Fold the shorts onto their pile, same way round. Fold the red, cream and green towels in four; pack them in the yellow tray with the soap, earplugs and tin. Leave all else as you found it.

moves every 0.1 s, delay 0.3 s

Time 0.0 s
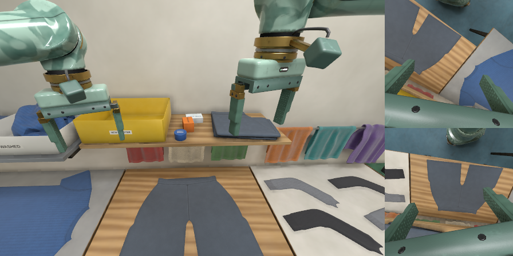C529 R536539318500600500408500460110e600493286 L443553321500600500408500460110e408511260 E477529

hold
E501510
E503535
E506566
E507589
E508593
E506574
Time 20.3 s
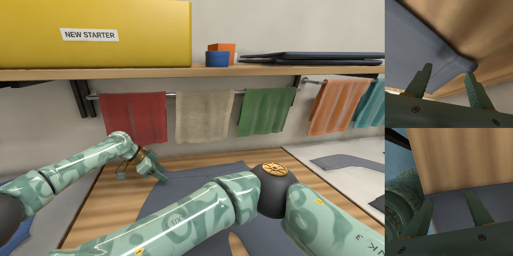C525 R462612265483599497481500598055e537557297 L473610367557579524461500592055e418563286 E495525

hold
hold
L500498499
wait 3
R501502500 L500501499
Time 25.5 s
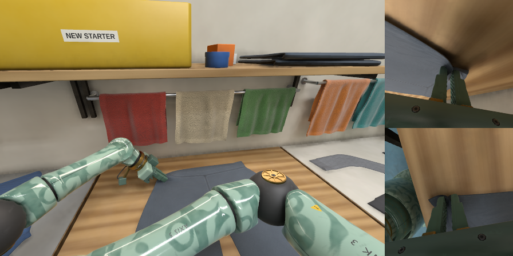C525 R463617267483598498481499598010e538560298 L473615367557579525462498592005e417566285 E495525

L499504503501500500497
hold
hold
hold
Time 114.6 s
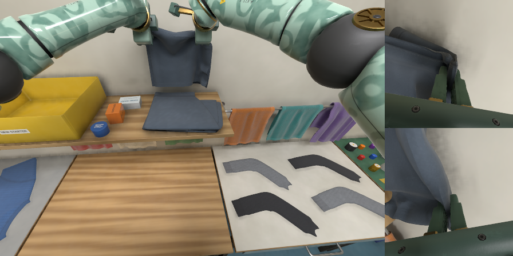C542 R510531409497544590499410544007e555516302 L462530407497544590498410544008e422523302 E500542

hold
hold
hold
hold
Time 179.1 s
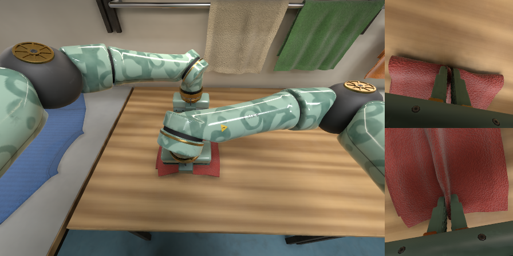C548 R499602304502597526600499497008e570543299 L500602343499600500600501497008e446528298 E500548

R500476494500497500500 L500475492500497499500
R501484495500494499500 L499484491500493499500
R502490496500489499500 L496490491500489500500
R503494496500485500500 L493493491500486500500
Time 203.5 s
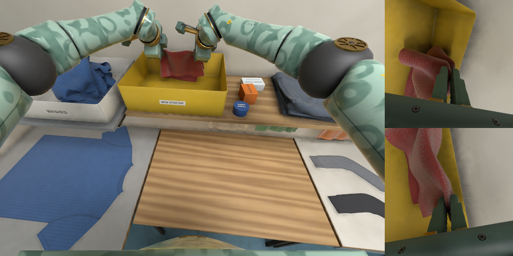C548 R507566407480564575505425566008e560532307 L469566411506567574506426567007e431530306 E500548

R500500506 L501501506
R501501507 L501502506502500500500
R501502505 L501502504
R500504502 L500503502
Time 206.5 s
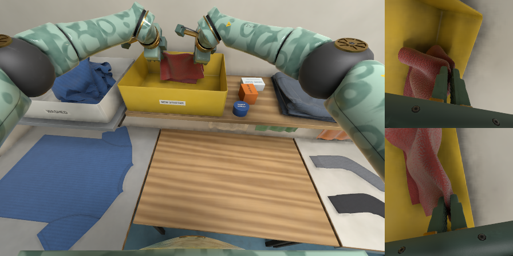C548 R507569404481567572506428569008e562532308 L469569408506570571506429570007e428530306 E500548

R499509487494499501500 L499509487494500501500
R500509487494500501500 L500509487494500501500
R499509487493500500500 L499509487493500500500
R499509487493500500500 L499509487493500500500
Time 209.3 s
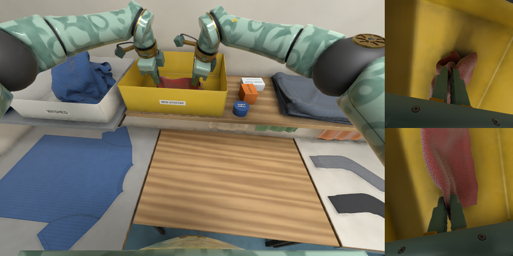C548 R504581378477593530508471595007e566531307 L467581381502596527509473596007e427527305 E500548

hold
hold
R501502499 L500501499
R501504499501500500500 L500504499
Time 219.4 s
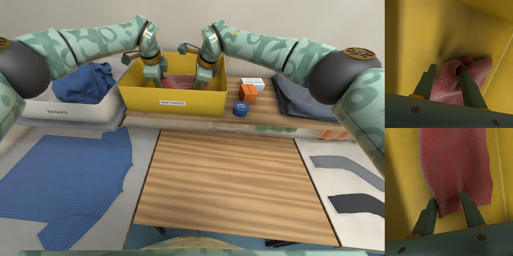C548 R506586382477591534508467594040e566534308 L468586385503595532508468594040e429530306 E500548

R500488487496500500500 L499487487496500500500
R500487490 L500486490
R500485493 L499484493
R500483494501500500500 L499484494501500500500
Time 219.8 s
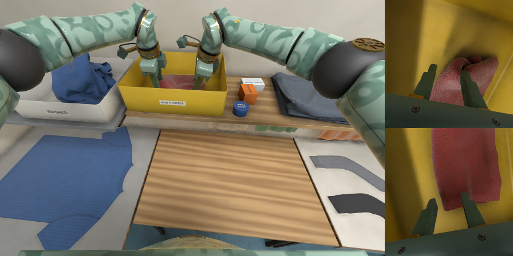C548 R506581376476594525508476597040e567531307 L468582379502597522509477597040e428526305 E500548

R500482495 L500482495
R500481495501500500500 L500481496501500500500
R500482496501500500500 L500481496501500500500
R499482496502500499500 L500482496501500500500
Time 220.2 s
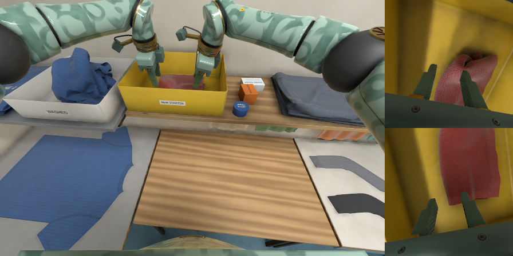C548 R506575373476594525508476597040e569527307 L468575376502597523509477597040e425521304 E500548

R499482496 L499482496502500500500
R500482496502500500500 L499482496502500500500
R500482496502500500500 L500482496502500500500
R500482496502500500500 L501482497502500500500
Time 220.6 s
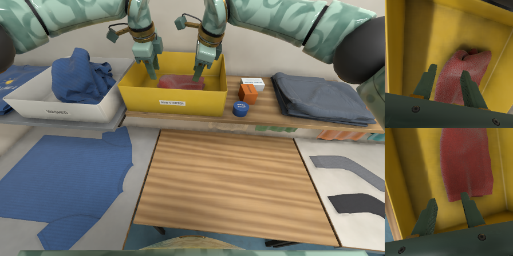C548 R506567371476593527508474596040e570522306 L468567374502597524509476597040e424517302 E500548

R500482497502500500500 L500482497502500500500
R500483497503500500500 L499482496502500499500
R500484497 L499484497502500499500
R500486497502500500500 L499486497502500500500
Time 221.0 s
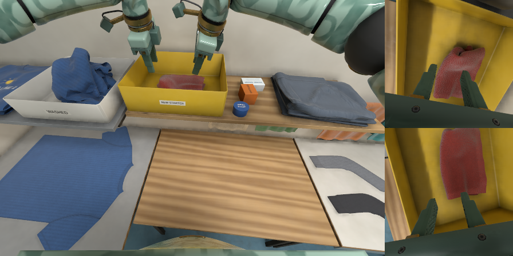C548 R506560370476592530508471595040e571518304 L468560373502596527509472596040e423513301 E500548

R500489497 L500490498
R500492498 L501493499501500500500
L501496499
hold
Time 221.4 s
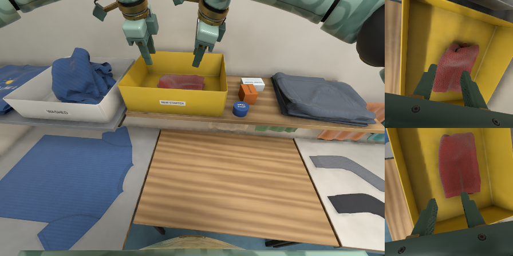C548 R506553369476591533508468594040e572515303 L467553372503595530508470595040e422510299 E500548

hold
hold
hold
B497496499
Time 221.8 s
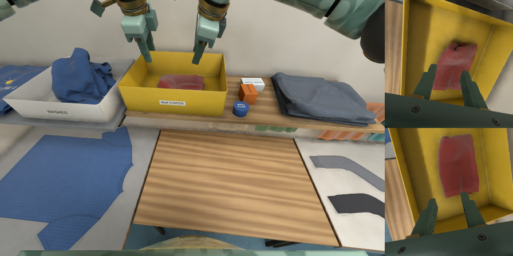C548 R506552369476591533508468594040e572514303 L468552372503595531508469595040e422510299 E500548

B493489496
R502499498501500500500 B488480493
R505498497 B484473491
B480468489
B478464487
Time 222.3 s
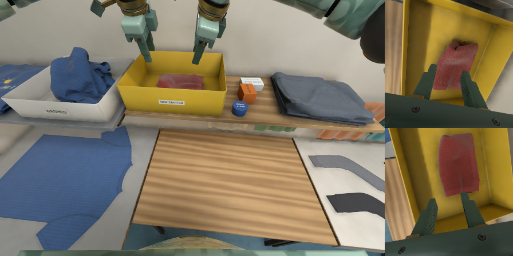C548 R506552369477592533508468594040e575514301 L468552372503595531508469595040e424510298 E500548

B476462486
B476461487
B478463488
B480466489
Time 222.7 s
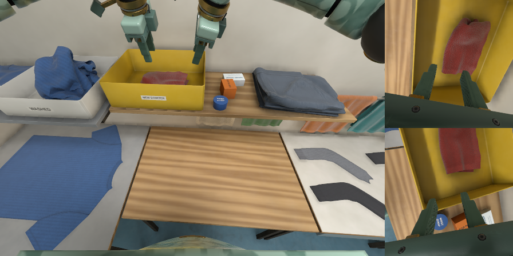C548 R506552369477591534508467594040e575514301 L468552372503595531508469595040e424510298 E500548

B482471490
B486478492
B491486494
B496493497
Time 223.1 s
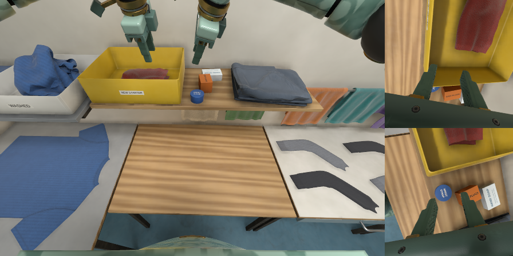C548 R505552369476591534508467594040e573514302 L467552372502595531508469595040e423510298 E500548

hold
hold
hold
hold
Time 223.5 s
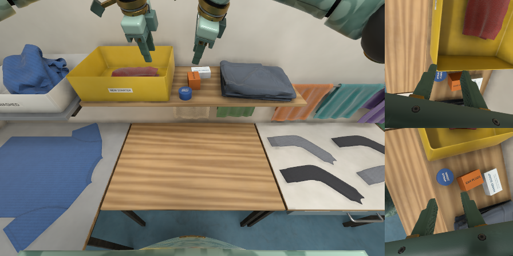C548 R505552369476591534508467594040e571514304 L467552372502595531508469595040e421510299 E500548

hold
hold
hold
hold
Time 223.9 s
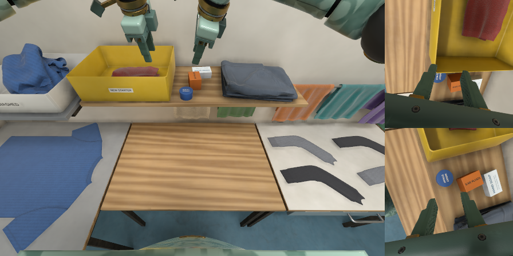C548 R506552369477591533508467594040e572514303 L467552372503595531508469595040e422510299 E500548

hold
R505500496500500498520 L497500495500499500520
R510501492499500497500 L492500490
R516502488499500495500 L486501485499498500500
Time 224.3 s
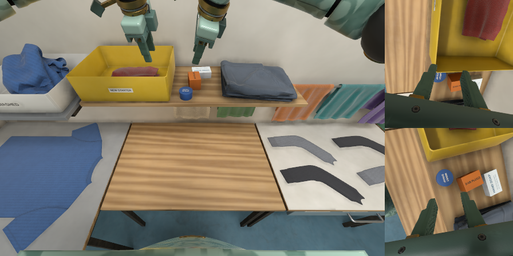C548 R506552369477591533508467594040e572514303 L468552372503595531508469595040e422510299 E500548

R521502486498500492500 L483502481499497500500
R526504483498500490500 L481503477499497500500
R530505480497500490500 L479504475498496500500
R532505479497499489500 L481505475498496500500
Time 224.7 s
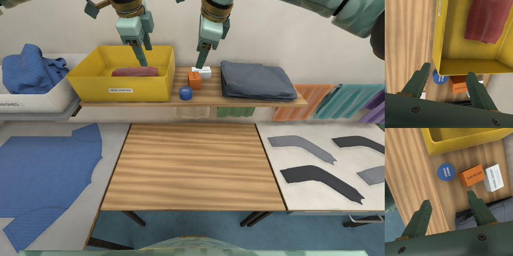C548 R511553365482593532506468595060e576512302 L463553367502595530506470595060e414509296 E500548

R531505480497499490500 L484506476498496500500
R530506480498500493500 L486506477
R529506480 L489506479
R529507480499500499500 L491507479499500501500
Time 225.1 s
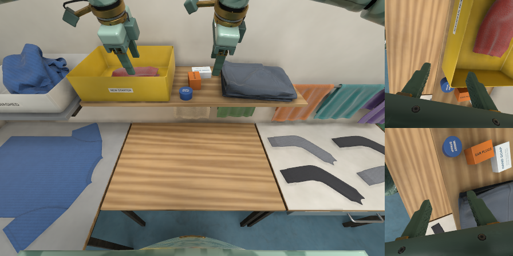C548 R523555358496596529500471596060e584508298 L455555357501596529501471596060e403510290 E500548

R529508481 L491507479
R528508481 L491508480499500500500
R527508481499500500500 L492509480
R527509481 L493509481499500500500
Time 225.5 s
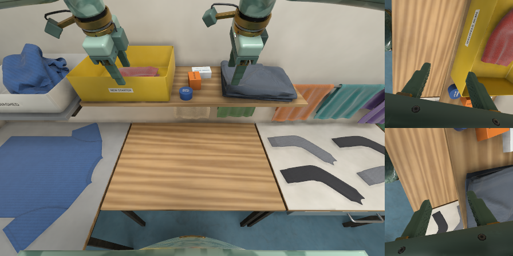C548 R535558349500596528499472596060e597509293 L451558348500596528500472596060e395511286 E500548

R527510482 L494509482
R525509484 L496509485499500500500
R521508486498500500500 L498508487
R516506489 L499506491499500500500
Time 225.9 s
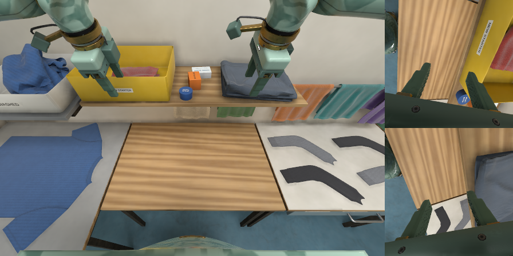C548 R547562341499596527499473596060e610511286 L447562340500596527500473596060e389513281 E500548

R511505492 L499504494
L500503496
R502500499 L500501498
hold
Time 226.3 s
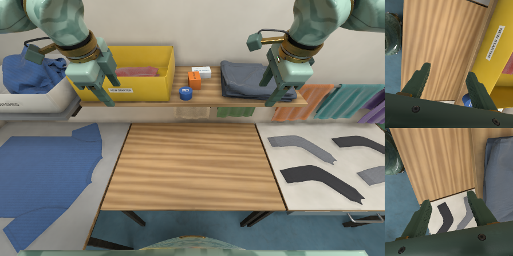C548 R555565336499597526499474597060e616514281 L446565335500596526499474596060e387515280 E500548

R500500499
hold
hold
R500501500 L500501500
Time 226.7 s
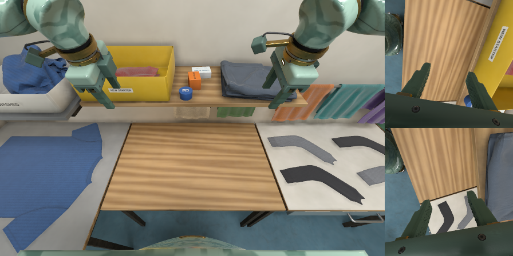C548 R556566335499597526499474597060e616514280 L446566335500597526500474597060e387515280 E500548

R500504500e500506501 L500504500e500506501
R500508500e500511502 L500508500e500512502
R500512500e500515502 L500512500e499517502
R500514500e500517502 L500515500e499519502
R500518500e501521502 L500518499e499523502
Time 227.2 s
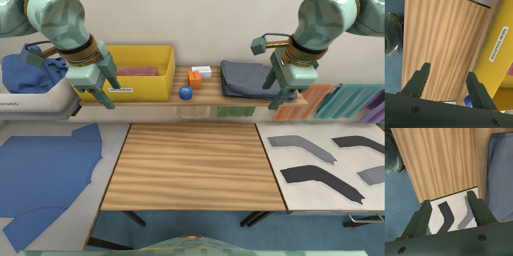C548 R556566335500597525499475597060e617515281 L446566335500597526500474597060e387516280 E500548

R500520500e501523502 L500520499e499525503
R500523499e501524503 L500523500e499527503
R500526499e501525503 L500527500e498528504
R500524500e501523503 L500524500e499525503
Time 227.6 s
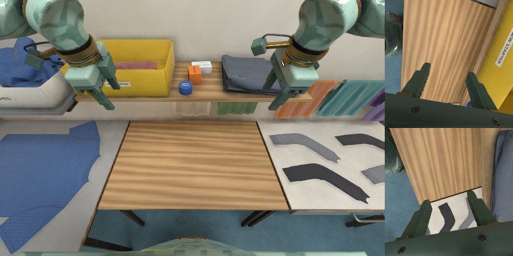C548 R556566335499597526499474597060e617516281 L446566334500597526499474597060e386518280 E500548

R500522500e501522503 L500521500e499524503
R500518500e501520502 L500518499e499521503
R500517499e501519502 L500518499e499520503
R500516499e501518502 L500515499e500519502
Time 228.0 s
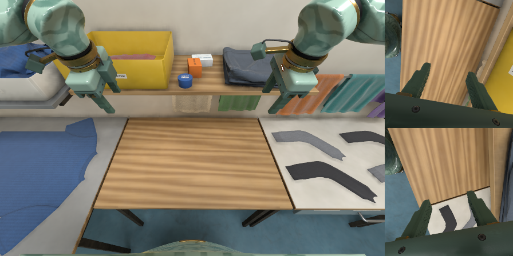C548 R556568333500597526499474597060e618517280 L446568333500597526500474597060e385520280 E500548

R500519500e501521503 L500519500e499522503
R500518500e501520503 L500518500e499521503
R500516500e501518503 L500517500e500519502
R500518500e501519503 L500517500e500521503
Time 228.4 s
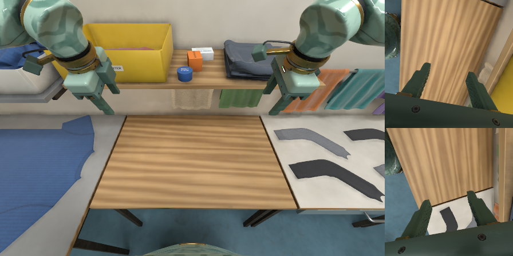C548 R556568331500597526499474597060e618518280 L446568331500597526500474597060e385521279 E500548

R500520499e501521503 L500520499499500500500e499523504
R500519500e501521503 L500520500e499522504
R501521500e501523504 L500521500e498524503
R501521500e502523504 L500521499e499525503
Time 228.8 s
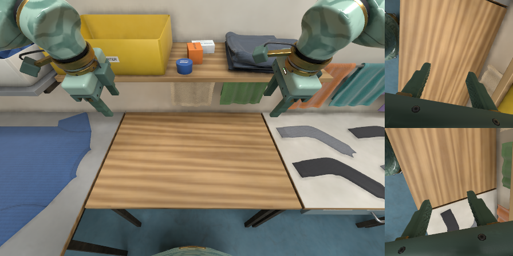C548 R556568330499597526499474597060e619518279 L446568329500597526499474597060e384522279 E500548

R500520499e501522504 L500520499e498523504
R500518499e501520504 L500518500e499521503
R500519500e501521504 L500519500e499521504
R500521500e501523505 L500521500e498524504
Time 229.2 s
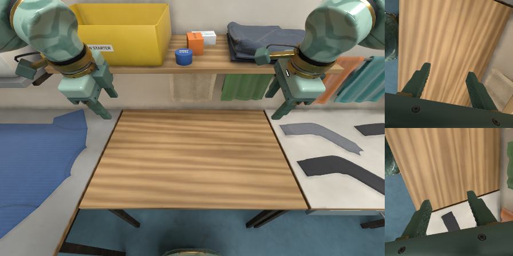C548 R556568327500597526499474597060e619519277 L446568326500597525500475597060e384523277 E500548

R500520500e502522504 L500520500e498523505
R500519499e501520504 L500519500e498521505
R500519499e501521505 L500519499e498521505
R500516499e501518504 L500516499e498519504
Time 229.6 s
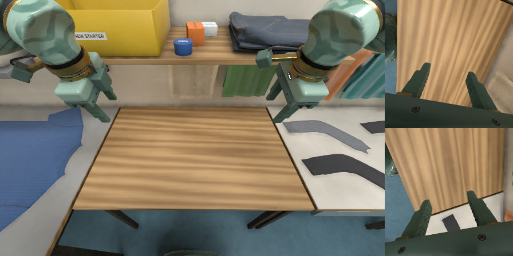C548 R556568324499597526499474597060e620520276 L446568324500597525500475597060e383525276 E500548

R500516500e501518504 L500516499e499519504
R500516500e501518505 L500516499e498518505
R500518500e501520505 L500518500e499520505
R501519499e501521505 L500518500e498521505
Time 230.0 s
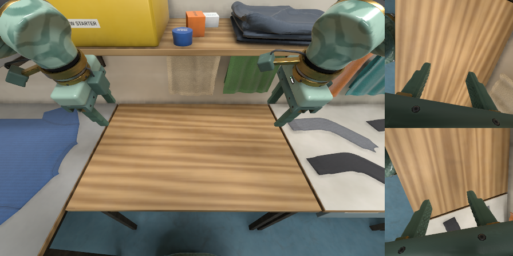C548 R556568321499597526499474597060e621520275 L446568321500597525500475597060e382525275 E500548

R501520499e502522506 L500520500e498523506
R500518500e501521506 L500519500e498523506
R500521500e501523507 L500521499e498525506
R500519499e501521506 L500518499e498522506
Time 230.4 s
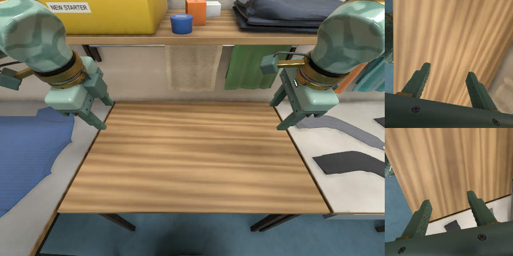C548 R556567318500597526499474597060e622521273 L446567317500597525500475597060e382526273 E500548

R500519499e501521506 L500519500e498522506
R500521499e501524507 L500520500e498525507
R500522500e502525508 L500522499e498526507
R500521500e502524508 L500521499e498525507
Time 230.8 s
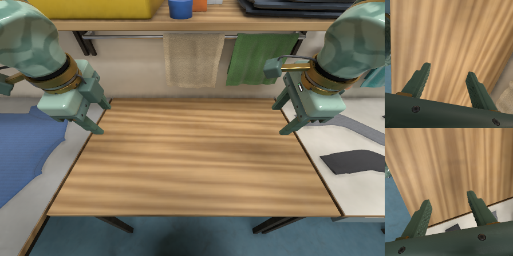C548 R556567313499597526499474597060e623521271 L446567313500597525500475597060e381527272 E500548

R501521499e502525508 L500521499e498526508
R501522499e502526508 L500522499e498528508
R500521499e502525508 L500521500e498526508
R500518499e501523508 L500518499e499524508
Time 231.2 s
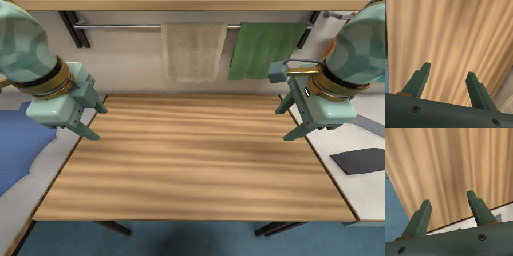C548 R556566308499597526499474597060e624522269 L447566308500597525500475597060e380528270 E500548

R500515499e501521508 L500515499e499522508
R500511499e500517507 L500512499e499518507
R500508499e500512505 L500509499e499514505
R500505499e500508503 L500504499501500500500e500509503
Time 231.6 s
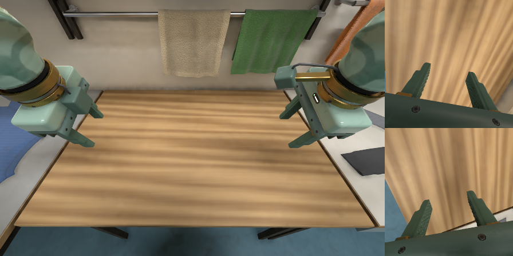C548 R556565303499597526499474597060e625522267 L447564302500597525499475597060e379529268 E500548

R501502498501500499500e500504502 L500501498e500505501
hold
hold
hold
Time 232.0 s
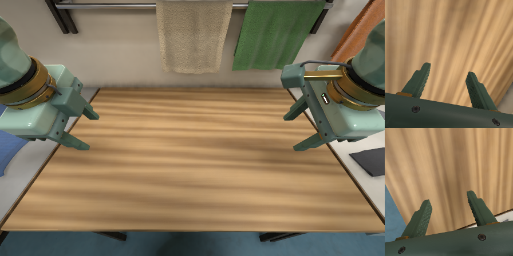C548 R557563301500597526499474597060e625523266 L446563300500596526499474596060e379529268 E500548

hold
E500498
E500481
E500453
E500426
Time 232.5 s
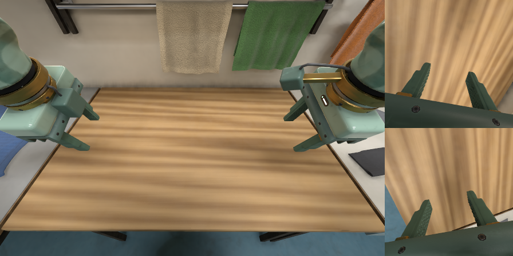C548 R557563301500597526499474597060e625523266 L446563300500597526500474597060e379530268 E500548

E500413
E500424
E500451
hold
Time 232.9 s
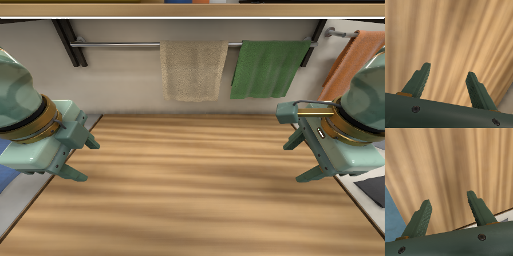C534 R556569299500597526499474597060e625529264 L446569298500597526499474597060e379535265 E500534

hold
hold
hold
hold
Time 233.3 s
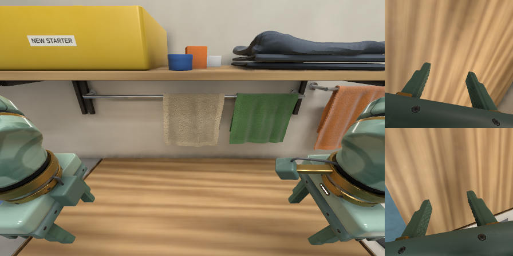C524 R556574298500597526499474597060e625533264 L446573297500597526499474597060e379540264 E500524

hold
R499501502500501502500 L500502502501502500500
R498503505501502503500 L501504505502505500500
R498506509501502504500 L502506509503509500500
R498508512502502505500 L502507512504511501500
R497509515503503507500 L502510515505514501500
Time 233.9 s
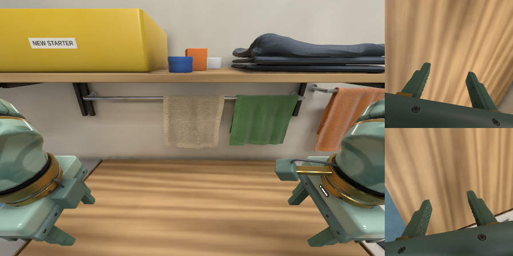C524 R556574299498596527501473596060e625534264 L446575298501596527502473596060e379540264 E500524

R497510516503504508500 L502511517506516500500
R496510517503504507500 L502510518506516500500
R496510517503504507500 L503509518506516500500
R496509517503504508500 L504509518506516500500
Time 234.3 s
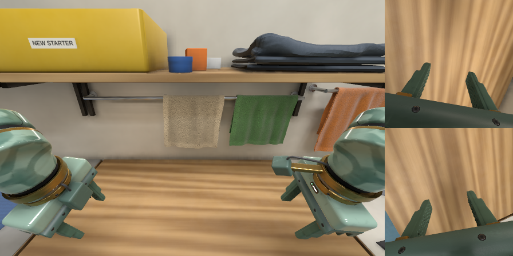C524 R555578305491595530507471595060e626539263 L447579304506594533522466592060e378544263 E500524

R497507518503504508500 L504509518506517500500
R497506518503503508500 L503507517506517500500
R496506518503504508500 L503506517507516500500
R496505517503504508500 L504505517507516500500
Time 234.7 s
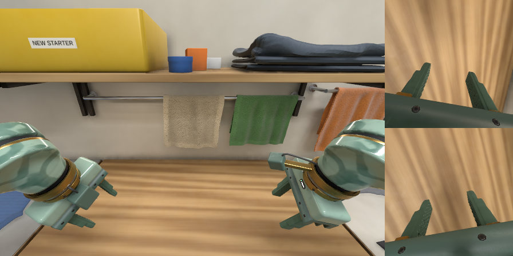C524 R554583313483592534516468593060e627544263 L449583312514591538543459581060e377548262 E500524

R496503518503504508500 L504504518506516500500
R497502518503503508500 L503502518507516501500
R496501518503503508500 L503501518508516501500
R496500517502504509500 L503500517509515502500
